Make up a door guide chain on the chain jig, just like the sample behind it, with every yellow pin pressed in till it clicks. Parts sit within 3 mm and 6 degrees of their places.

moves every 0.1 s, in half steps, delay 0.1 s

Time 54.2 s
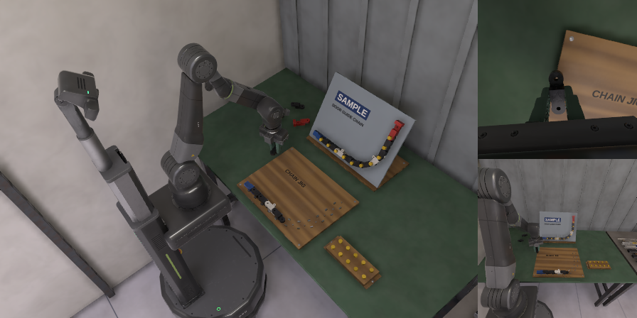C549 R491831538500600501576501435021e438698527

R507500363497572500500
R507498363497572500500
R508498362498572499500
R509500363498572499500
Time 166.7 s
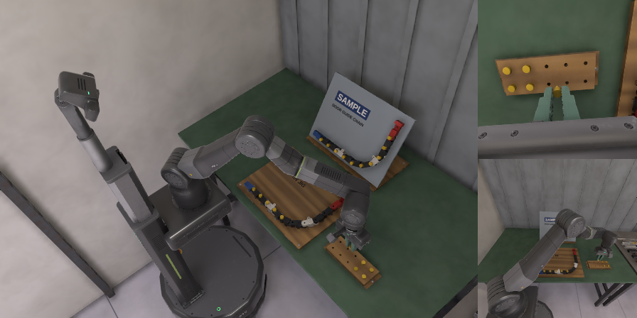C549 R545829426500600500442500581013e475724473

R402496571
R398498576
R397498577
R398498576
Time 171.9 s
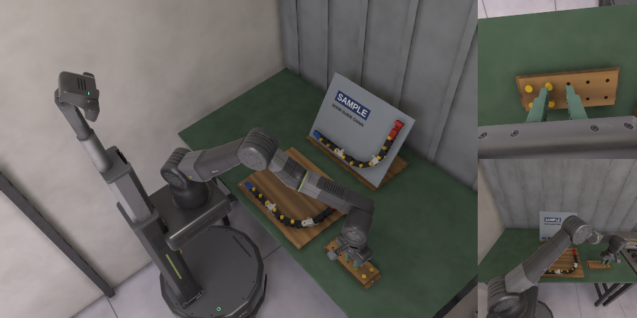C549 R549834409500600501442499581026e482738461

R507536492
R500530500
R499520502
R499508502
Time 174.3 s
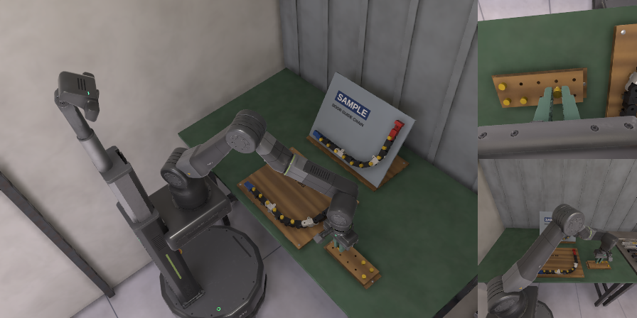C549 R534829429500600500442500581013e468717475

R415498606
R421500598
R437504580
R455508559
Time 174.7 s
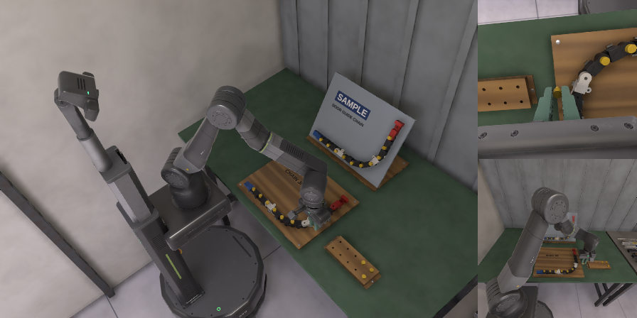C549 R518829448500600500442500581013e459708484

R475514532
R488516514
R496512505
hold
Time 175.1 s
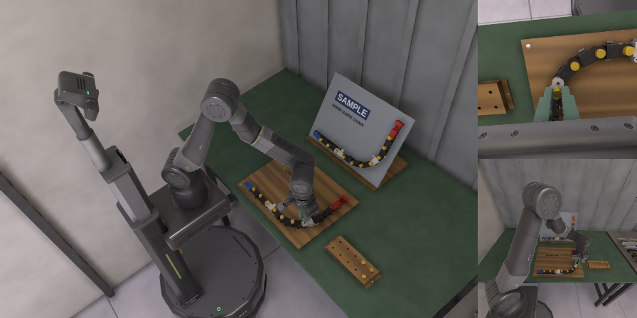C549 R512832456500600500442500581013e457705488

hold
hold
R497504500
R496510499
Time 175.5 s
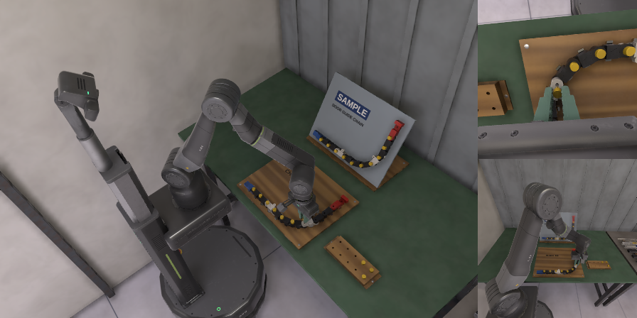C549 R512832456500600500442500581013e457706488

R496514499
R498512499
R499512502
R499512502
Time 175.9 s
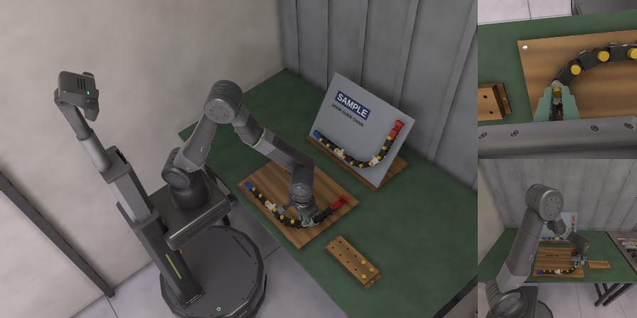C549 R512835456500600500441500581013e459706487

R497514500
R497518500
R497520500
R499522502
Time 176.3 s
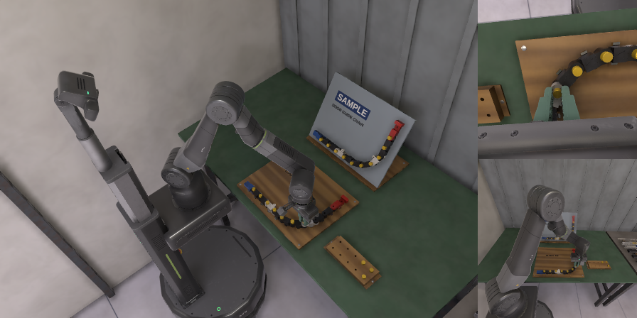C549 R512838456500600500441500581013e461708486

R499518502
hold
hold
R499506502500500500510
R497498500500500500513
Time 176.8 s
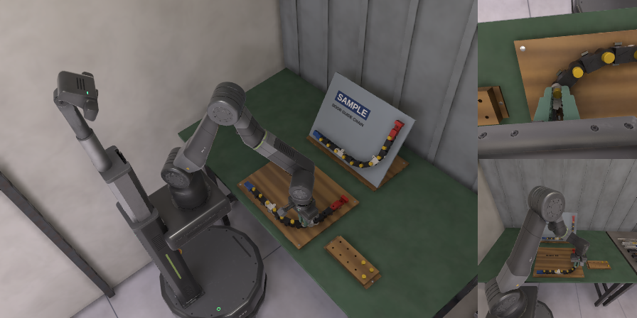C549 R512838456500600500441500581013e461708486

hold
hold
hold
hold
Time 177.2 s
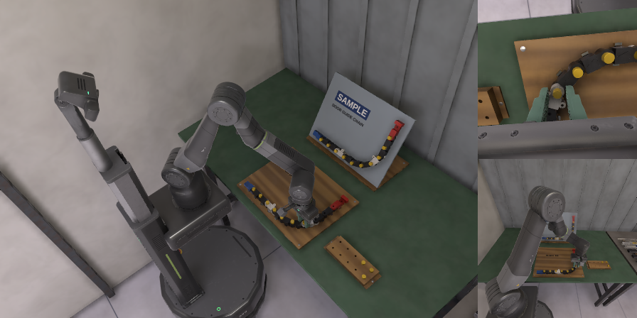C549 R511838456500600500441500581026e461708486

R499498502
hold
R499498502
hold
R499496502
R499486502
R500476500
R507470492
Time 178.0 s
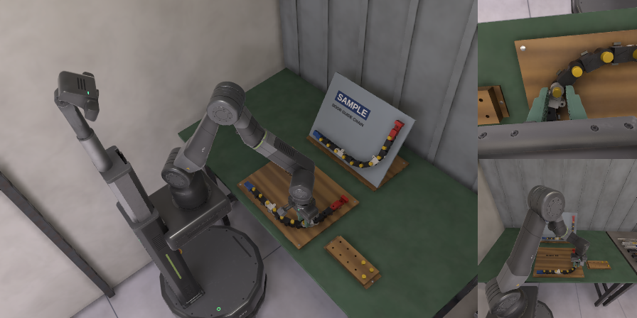C549 R512836456500600500441500581026e459707487

R518472482
R538484462
R559494443
R579500423
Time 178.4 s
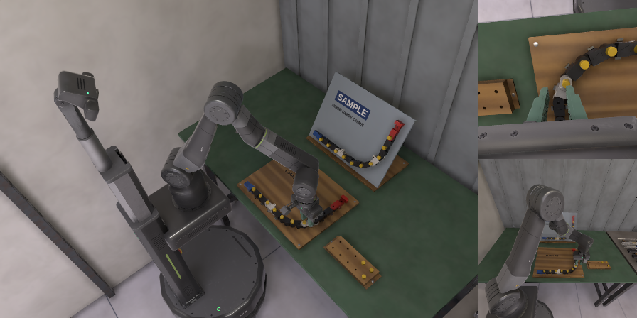C549 R518832450500600500441500581026e462710483

R591500412
R598498407
R598498407
R592498411
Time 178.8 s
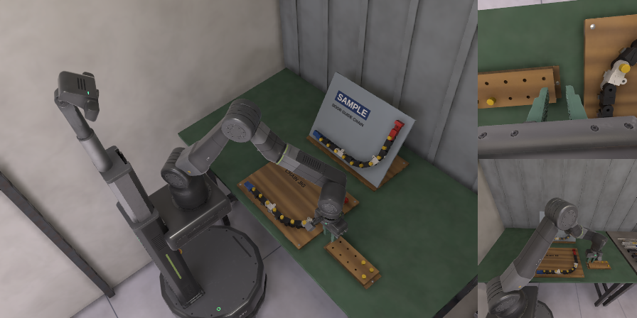C549 R538832431500600501441499581026e475724473

R583500418
R566506435
R548516454498500499500
R526528475
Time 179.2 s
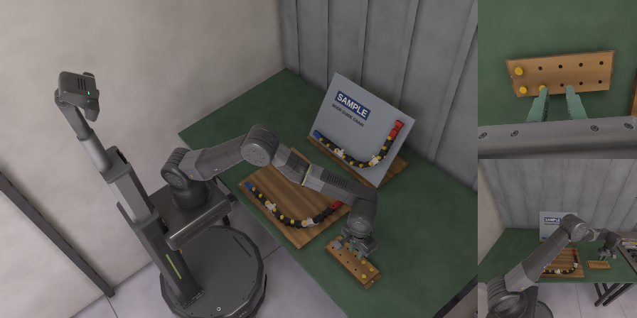C549 R553833417499600501441499581026e483738466

R511536491
R500532500
R497522500
R497510500
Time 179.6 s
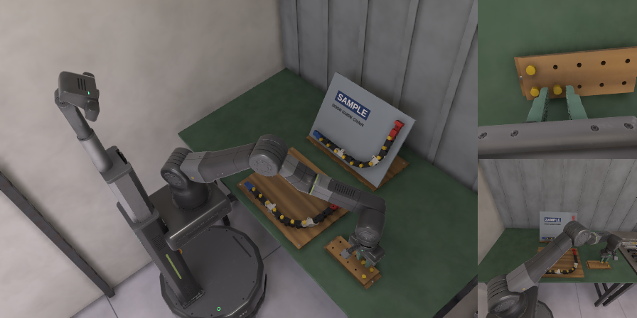C549 R557840413500600500442500581026e487745463

hold
hold
hold
R497498500500500500481
hold
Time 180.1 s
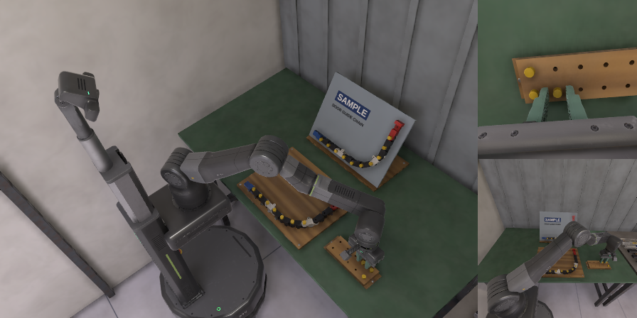C549 R557841413500600500442500581026e488746463

hold
hold
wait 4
R499486502
R497472503
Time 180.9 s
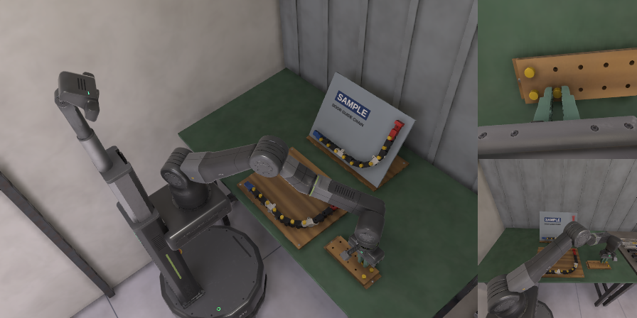C549 R557841413500600500442500581013e488746463

R495452506
R488442514
R473450532
R456466554
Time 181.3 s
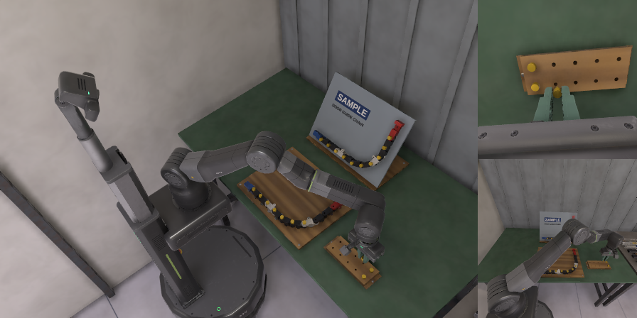C549 R556833415500600500442500581013e485741465

R441484578
R428494596
R420498605
R418496608
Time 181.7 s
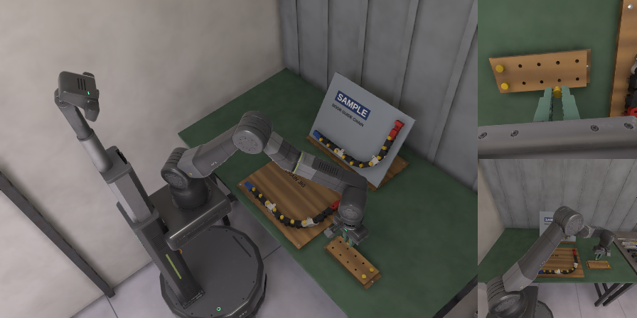C549 R545829430500600500442500581013e476725474

R421498604
R426500595
R442504574
R459510551
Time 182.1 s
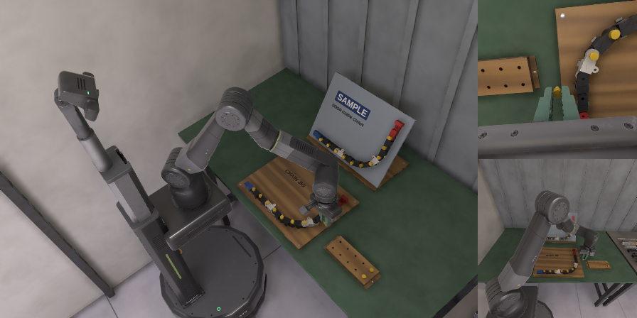C549 R528829451500600500441500581013e465711486

R477514527
R490514512
R496510505
hold
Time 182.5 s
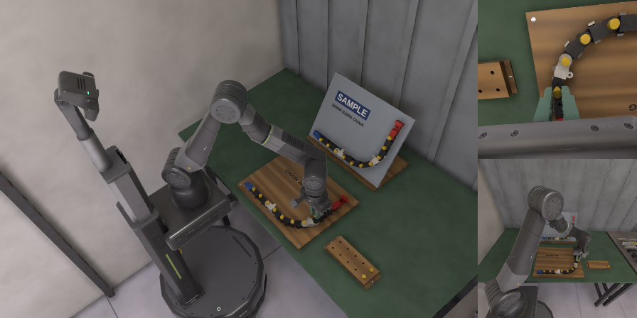C549 R522832459500600500442500581013e463709489

hold
hold
R497504500
R498512499
R498514499
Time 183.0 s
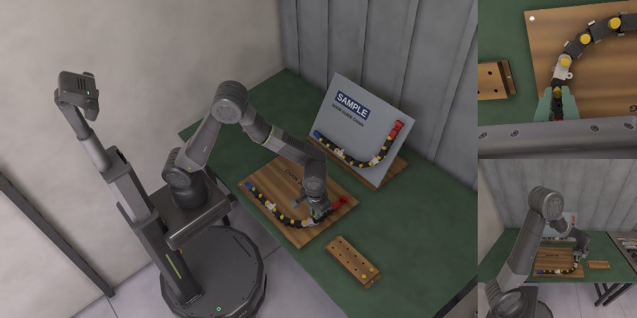C549 R522833459500600500441500581013e463709489

R497510500
R496510502
R499512502
R499514502
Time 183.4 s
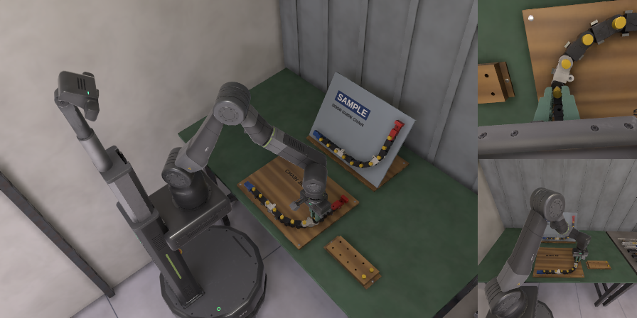C549 R522835459500600500442500581013e465710488

R499518502
R499520502
R499522502
R499520502
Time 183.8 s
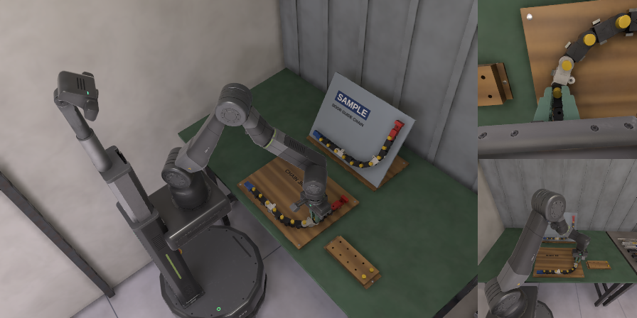C549 R522838459500600500441500581013e466712488

hold
hold
R497506500500500500510
R497498500500500500513
hold
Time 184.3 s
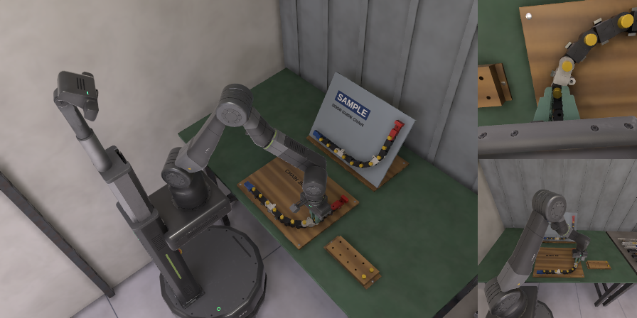C549 R522838459500600500441500581013e466712488

hold
hold
R499496502
hold
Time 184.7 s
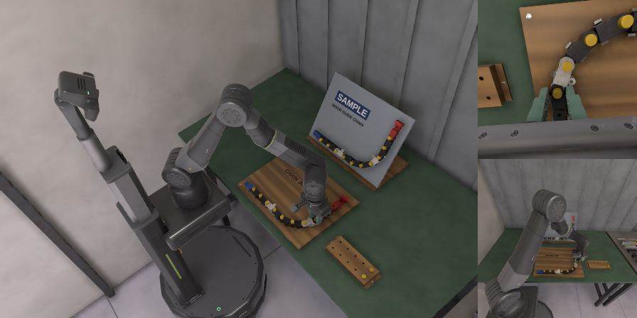C549 R522839458500600500441500581026e466712488

hold
hold
R497488500
R498474499
R506468490
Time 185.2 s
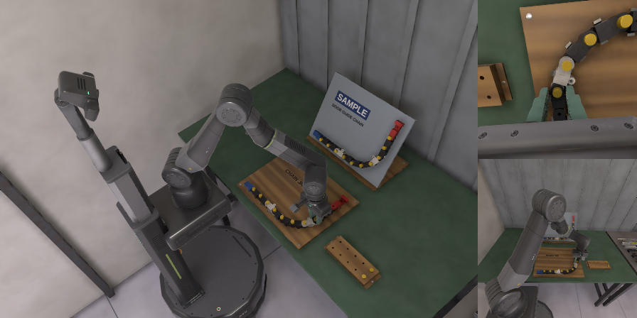C549 R522838459500600500441500581026e466711488

R517472477
R536484452
R551494428
R568500405
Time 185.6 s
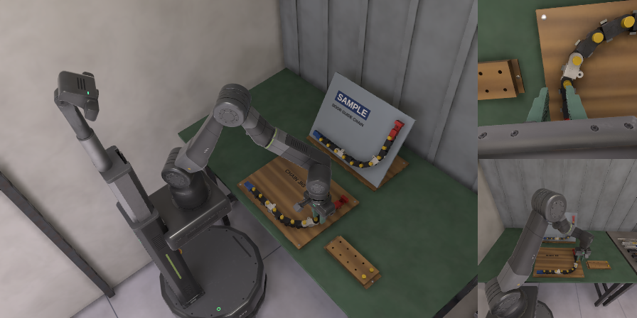C549 R528832451500600500441500581026e468714483

R578498393
R582498389
R582498389
R578498393
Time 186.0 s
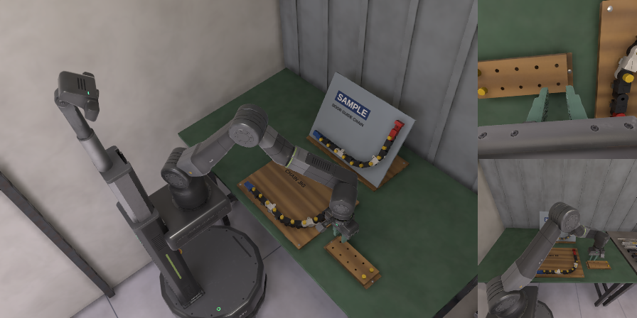C549 R545832429499600500441499581026e479730471

R573500399
R559506419
R544514443
R525526468
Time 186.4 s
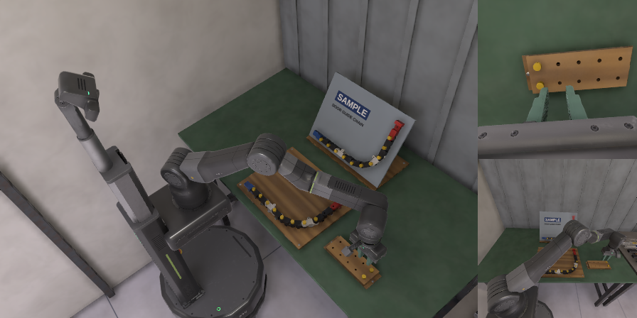C549 R559833411499600501442499581026e487746462

R508536488
R500534497
R497522500
R499510502
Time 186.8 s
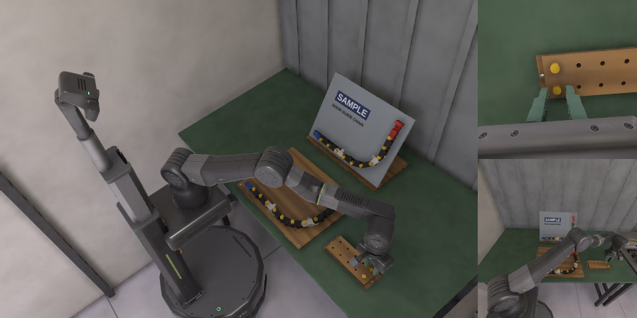C549 R562840406500600500441500581026e491755459

hold
hold
hold
R497498500500500500481
hold
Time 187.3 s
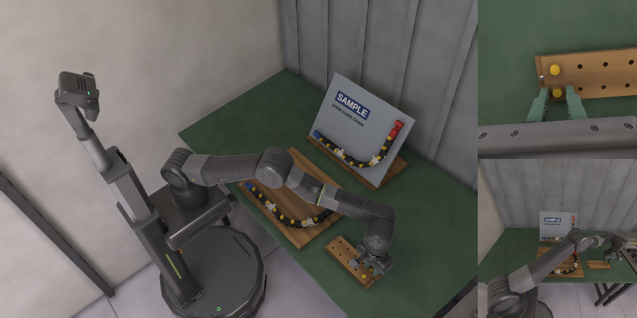C549 R563841406500600500441500581026e491756459

hold
hold
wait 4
R499488502
R497474503
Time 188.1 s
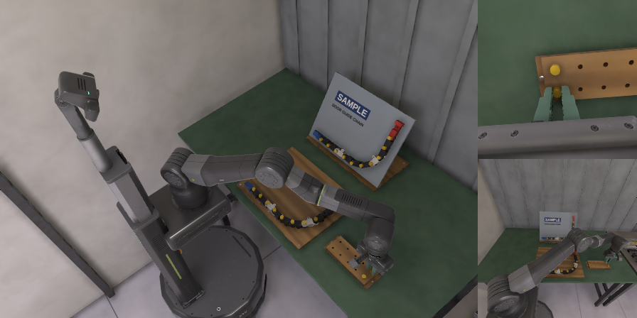C549 R562841406500600500441500581013e491756459

R495456506
R490444512
R481448531
R471464552
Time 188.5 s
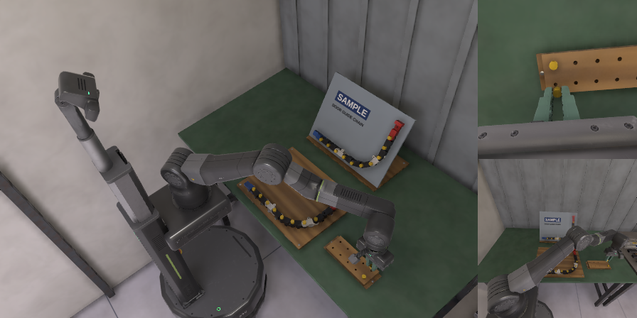C549 R562833407500600500442500581013e489751460

R458480580
R447492599
R442496611
R439498614
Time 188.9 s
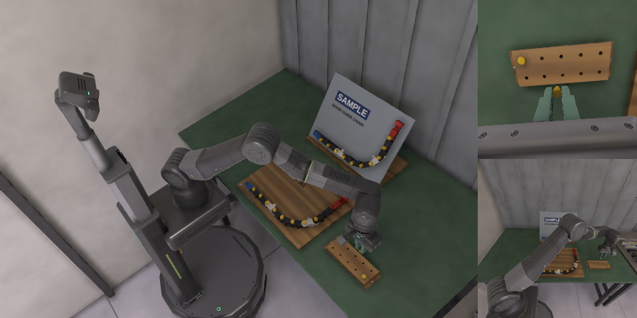C549 R552829426500600500441500581013e480729473

R438498615
R438498615
R442498608
R448500598
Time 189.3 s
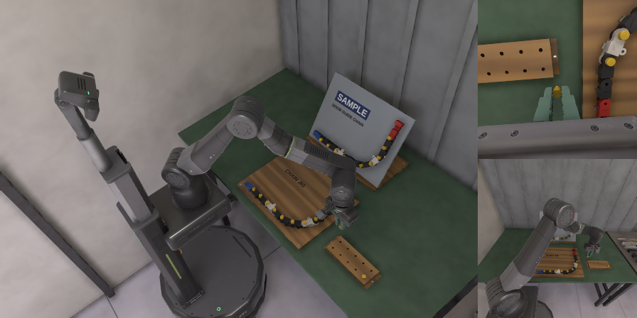C549 R541829447500600500441500581013e472718483

R459504575
R470510553
R484514528
R492514512
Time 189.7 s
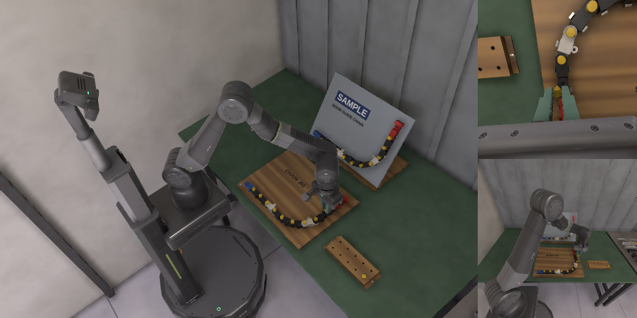C549 R532830464500600500441500581013e467712492

hold
R499502502
hold
hold
R497504500
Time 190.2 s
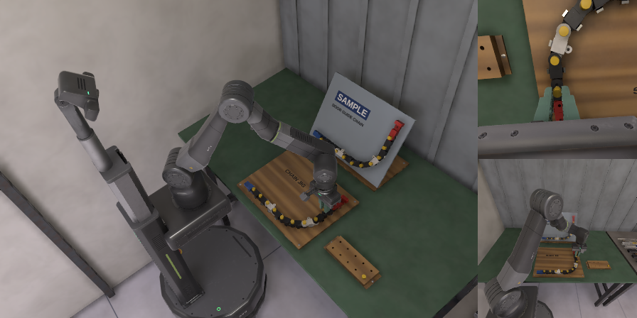C549 R532832465500600500441500581013e467712492

R497510500
R497512500
R497512500
R497512500
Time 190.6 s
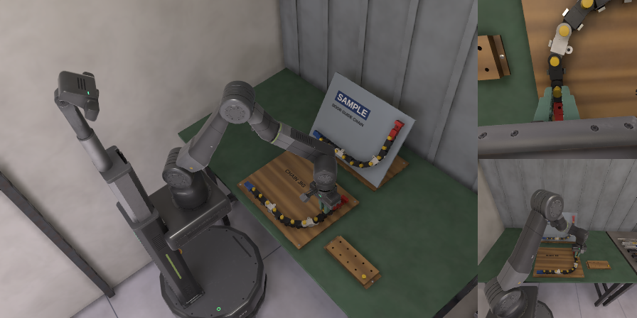C549 R532834465500600500441500581013e468713492

R499512502
R499514502
R499518502
R497520500
